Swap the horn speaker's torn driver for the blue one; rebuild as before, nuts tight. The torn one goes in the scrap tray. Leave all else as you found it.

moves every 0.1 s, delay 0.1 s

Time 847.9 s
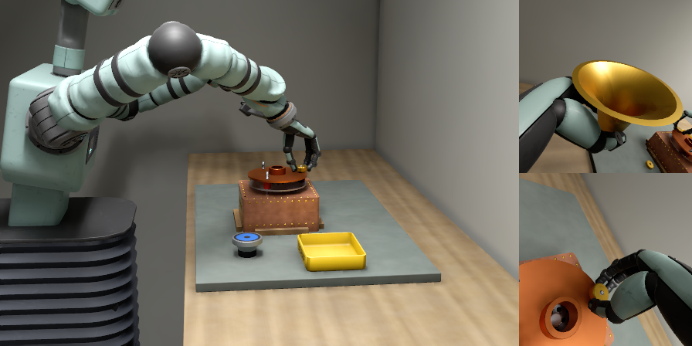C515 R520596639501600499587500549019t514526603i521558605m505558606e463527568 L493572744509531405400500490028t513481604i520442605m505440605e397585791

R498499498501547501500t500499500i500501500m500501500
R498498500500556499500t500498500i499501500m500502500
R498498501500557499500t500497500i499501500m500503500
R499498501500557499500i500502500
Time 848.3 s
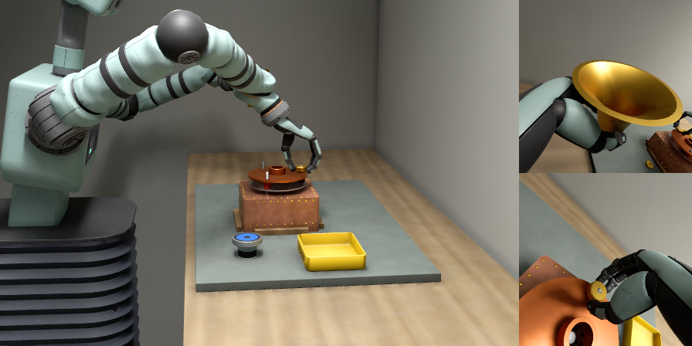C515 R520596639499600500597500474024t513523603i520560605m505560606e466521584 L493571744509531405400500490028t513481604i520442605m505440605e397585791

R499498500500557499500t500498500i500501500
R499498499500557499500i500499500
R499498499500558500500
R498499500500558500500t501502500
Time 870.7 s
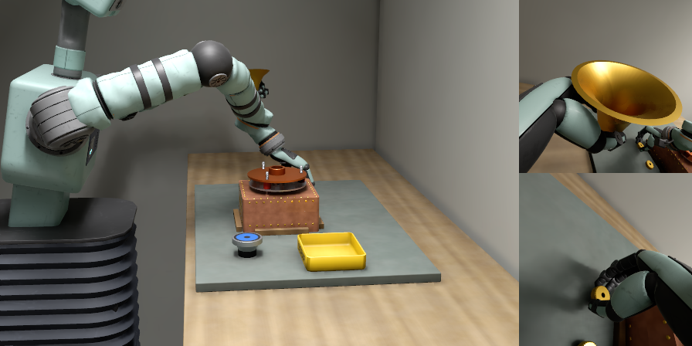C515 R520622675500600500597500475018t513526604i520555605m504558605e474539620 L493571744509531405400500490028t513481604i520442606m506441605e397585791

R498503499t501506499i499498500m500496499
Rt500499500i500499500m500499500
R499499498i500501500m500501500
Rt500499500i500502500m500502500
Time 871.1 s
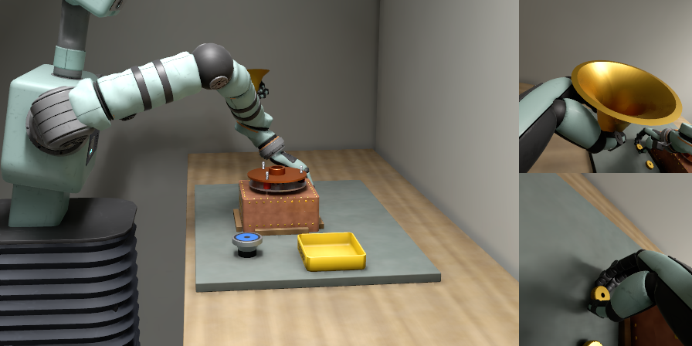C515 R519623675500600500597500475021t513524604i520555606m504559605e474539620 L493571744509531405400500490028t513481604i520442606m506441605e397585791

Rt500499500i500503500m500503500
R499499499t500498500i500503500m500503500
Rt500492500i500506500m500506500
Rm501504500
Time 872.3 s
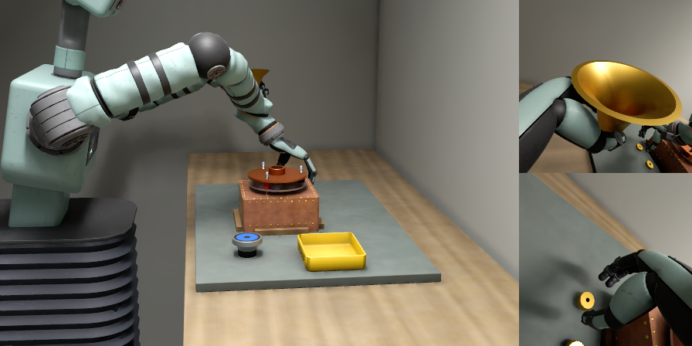C515 R519611674500600500596500473046t512510604i520568606m505569605e472531618 L493571744509531405400500490028t513481604i520442606m506441605e397585791

R492453479500504500500
R489454468500504500500
R486462459500504501500
R483473452500504501500
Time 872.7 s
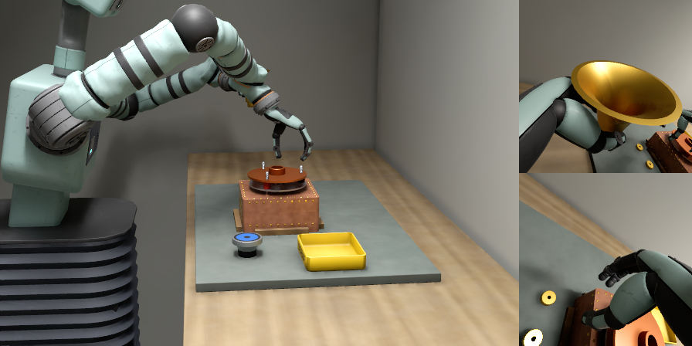C515 R515592661500600501594500467046t512510604i520569606m505569605e466517605 L493571744509531405400501490028t513481604i520442606m506441605e397585791

R484484451499504500500
R485493456499503500500
R487501465500503501500
R491506474
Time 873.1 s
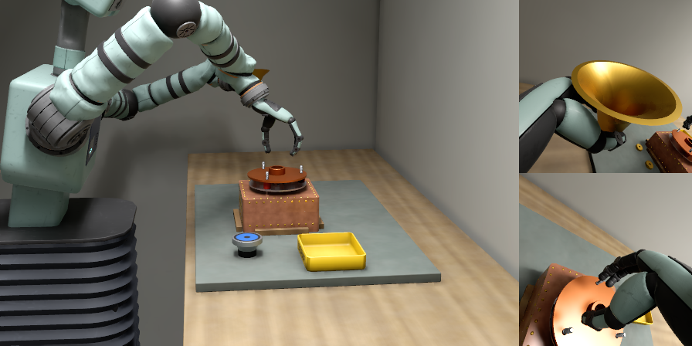C515 R509588643501600501593500463046t512510604i520569606m505569605e460512588 L493571744509531405400501490028t513481604i520442606m506441605e397585791

R495506484
R497502493499501500500
hold
hold
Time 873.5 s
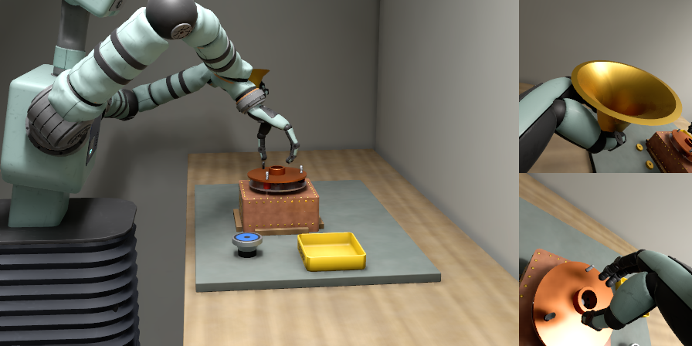C515 R508590639500600500592500462046t512510604i520569606m505569605e460512586 L493572744509531405400500490028t513481604i520442606m506441605e397585791

R499500499
R499505499
R499510499
R499510499
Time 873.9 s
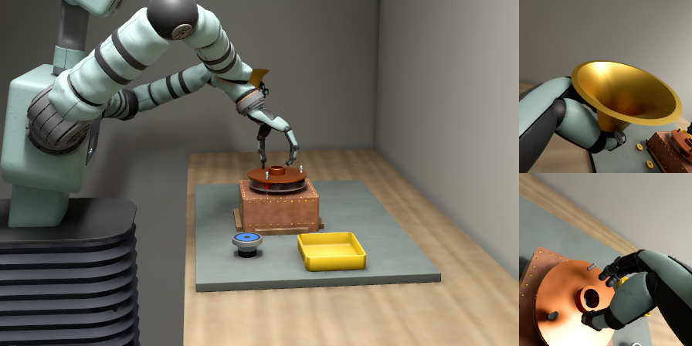C515 R508593639500600500592500461046t512510604i520569606m505569605e461513586 L493571744509531405400500490028t513481604i520442606m506441605e397585791

R499508499
R498507498
R498505498t500504500i500497500m500497500
R499502499t500506500i500495500m500495500
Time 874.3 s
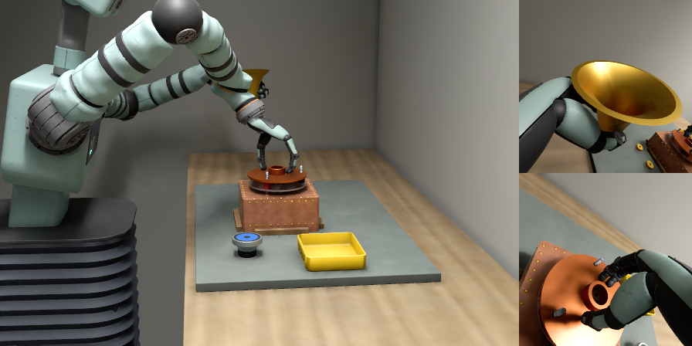C515 R508596639500600500592500461045t512511604i520568606m505568605e462515587 L493571744509531405400500490028t513481604i520442606m506441605e397585791

Rm500495500
Rt500505500i500495500m500495500
Rt500504500i500494500m500495500
Rt500504500i500494500m500495500
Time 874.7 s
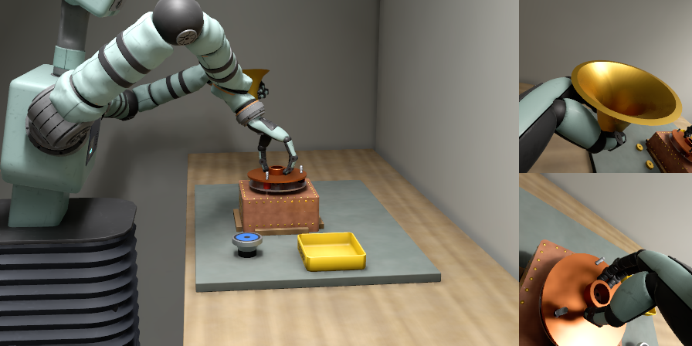C515 R508597639500600500592500461033t512516605i520562606m505562605e462515587 L493571744509531405400500490028t513481604i520442606m506441605e397585791

Rt500504500i500499500m500500499
Rt500503499i499497499m500498499
Rt501510498i499494499m500495499
Rt502517496i499490498m500491498
Rt502518495i499489497m500490497
Rt502519495i499488497
Rt501513497i499491498m500493498
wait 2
R498493499
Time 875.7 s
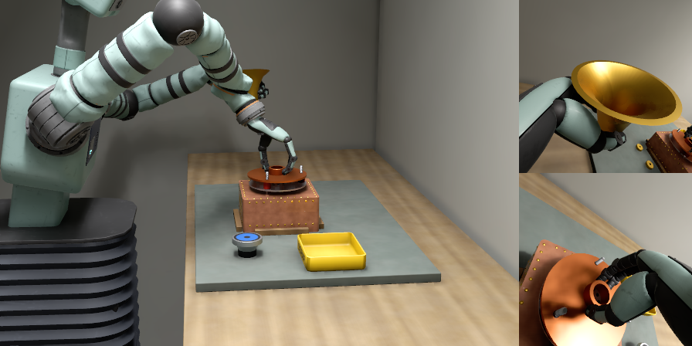C515 R508597639500600500592500461029t512519604i521560605m506560605e462515587 L493571744509531405400500490028t513481604i520442606m506441605e397585791

R498487499
R499484499t502515497m499492498
R500483499t502513497m499493498
R505480497t502514497
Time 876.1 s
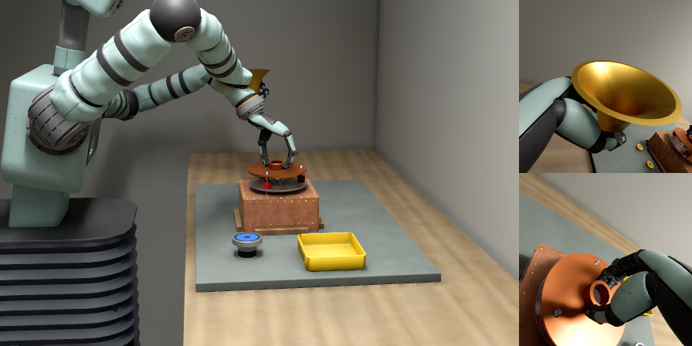C515 R508592639500600500592500461029t512518604i521560605m505560605e460513586 L493571744509531405400500490028t513481604i520442606m506441605e397585791

R512479494
R526484490t501514497m500494498
R540489485
R550496481t502516496i498491498m500493498
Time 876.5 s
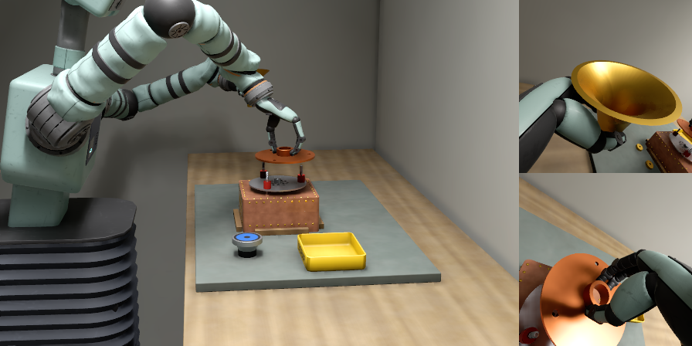C515 R517585636500600500592500462029t513518604i521560605m505560605e460513584 L493571744509531405400501490028t513481604i520442606m506441605e397585791

R555505480500500500500t502518495i498490497m500492497
R554516480t502519495i498489498m500491497
R549526481
R540538484
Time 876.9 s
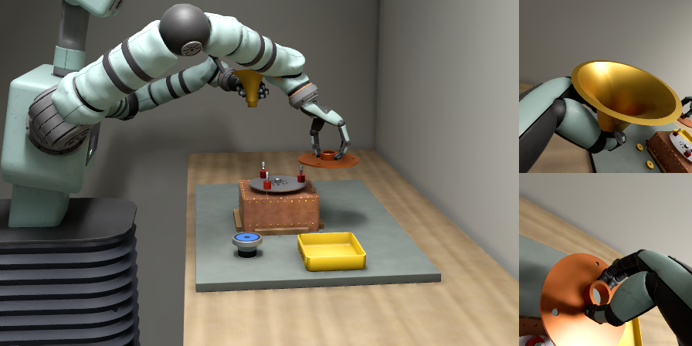C515 R541590628499600500592501461029t513518604i520560605m505560605e469525587 L493572744509531405400500490028t513481604i520442606m506441605e397585791

R530547488
R518548492
R508544495
R502535498
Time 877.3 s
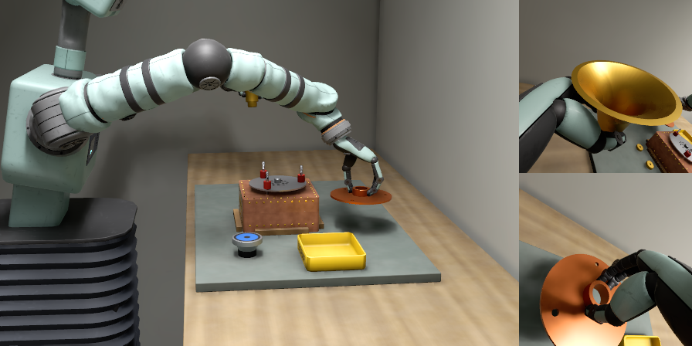C515 R553610624499600500592501461029t513518604i520560606m505559605e476540590 L493572744509531405400500490028t513481604i520442606m506441605e396585791

R499525499
R498512499
hold
hold
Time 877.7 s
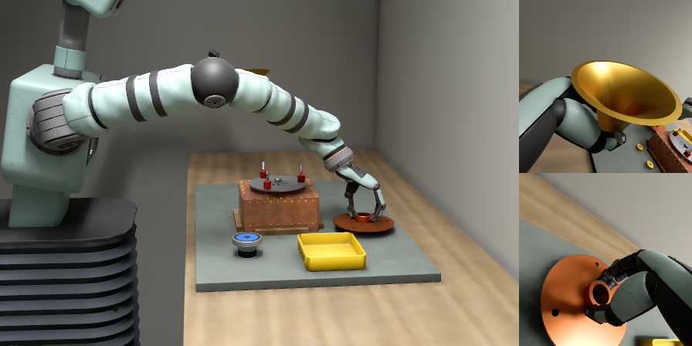C515 R553619624500600500592500461029t513518604i520560606m505559605e477544591 L493571744509531405400500490028t513481604i520442606m506441605e396585791

hold
R499503499
R499507499
R499507499t500519495i499489497m500492498
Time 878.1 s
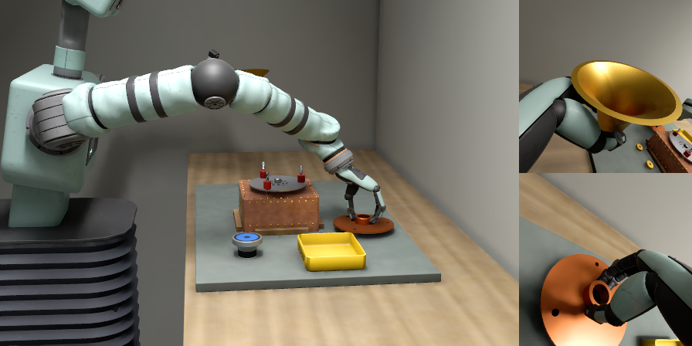C515 R553621624500600500592500461029t513518604i520560606m505559605e477545591 L493572744509531405400500490028t513481604i520442606m506441605e397585791

R499505499t500515496i499492498m500494498
Rt500505499i500497499m500498499
R498499499t501500500i500501500m500501500
Rt501499500i500502500m500501500
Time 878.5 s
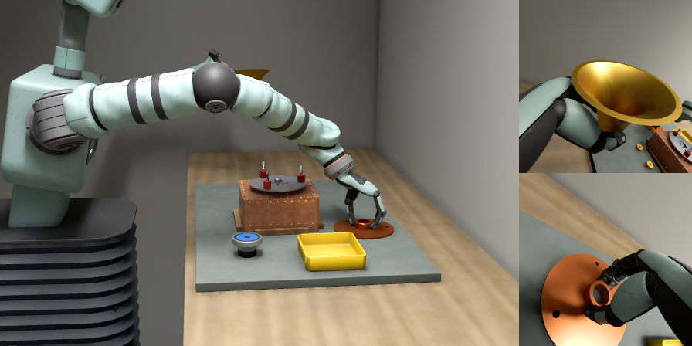C515 R553623624500600500592500461031t512517604i520561606m505561605e478546591 L493571744509531405400500490028t513481604i520442606m506441605e396585791

Rt501498500i500502500m500502500
Rt500498500i499503500m500502500
Rt500495500i499507500m500505500
Rt500494500i500509500m500506500
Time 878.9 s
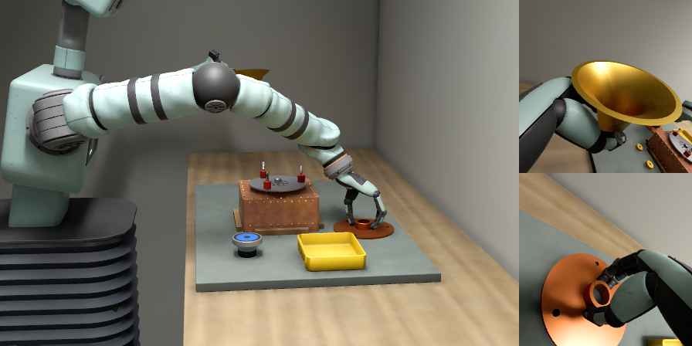C515 R553623624500600500592500461037t513515604i520564605m505563605e478546591 L493571744509531405400500490028t513481604i520442606m506441605e397585791

Ri500509500
Rm500503500
hold
hold
Ri500498500m500501500
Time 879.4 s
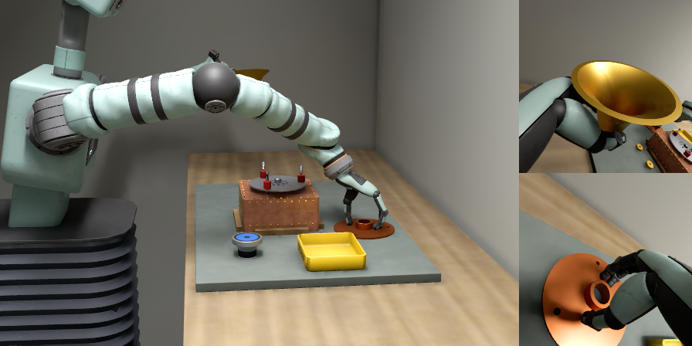C515 R553623624500600500592500461048t513510604i520572605m505568605e478546591 L493571744509531405400500490028t513481604i520442606m506441605e397585791

R498496499t500505500i500496500m500496500
R498489499t500506500i500491500m500495500
R498480499i500489500
R497473499500499500500t500504500i500495500m500495500
R493467499500498500500t500504500i500495500m500495500
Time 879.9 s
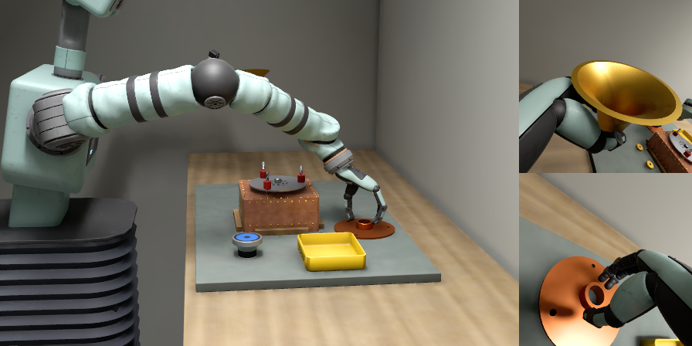C515 R553617624500600500592500462036t513515604i520563606m505564605e476541590 L493571744509531405400500490028t513481604i520442606m506441605e397585791

R486459500500497500500
R477455500500497500500t500501500m500499500
R465457501500497500500t500507499i500495499m500497499
R456462502500497500500t500499500i500499500m500500501
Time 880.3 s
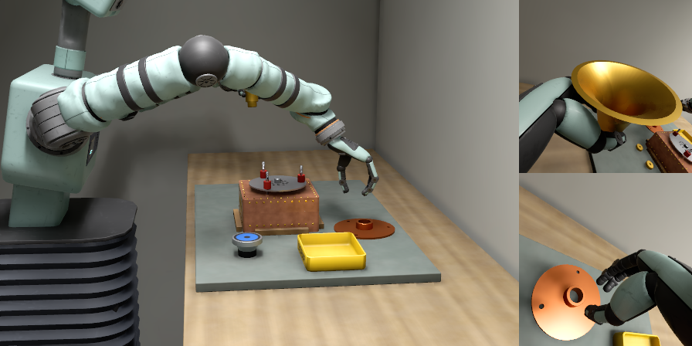C515 R545600624500600500594499466029t513518604i520559606m505559605e469527583 L493572744509531405400500490028t513481604i520442606m506441605e397585791

R449470502500497501500t500501500m500500501
R445478502500497501500m500501500
R444486503500497501500
R446494503500497501500
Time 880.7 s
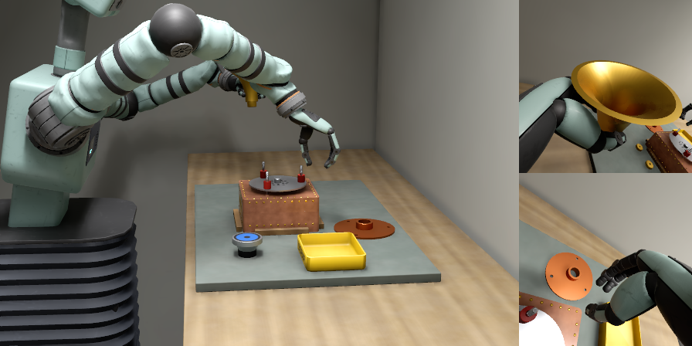C515 R523588626501600500596499471027t513520604i520558606m505559605e458516574 L493571744509531405400500490028t513481604i520442606m506441605e397585791

R454501502500497501500e486489491
R463506501
R474510501500499501500
R484511500500499501500
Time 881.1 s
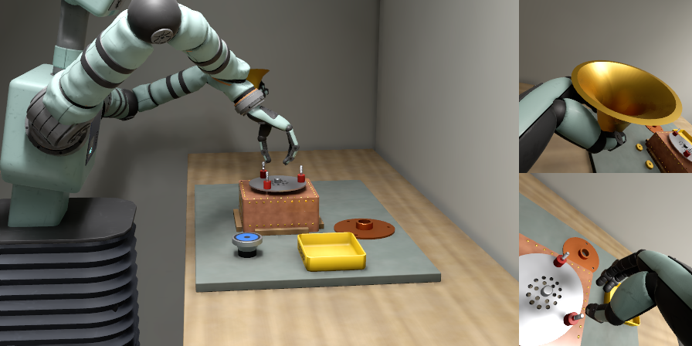C515 R505589627501600500597499474027t513520604i520558606m505559605e454513571 L493571744509531405400500490028t513481604i520442606m506441605e397585791

R493506499
hold
hold
R498506499
